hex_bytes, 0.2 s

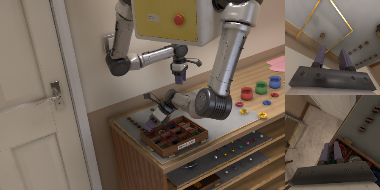R -55 776 1297, -71 70 -3, 24 28 93, 12. L 128 715 1637, 0 100 0, -45 0 -89, 40. Base. Camera 864, -5 43 90, 99 11 0

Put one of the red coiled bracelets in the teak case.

77984088D800800800EE380080080080080080092F800800800
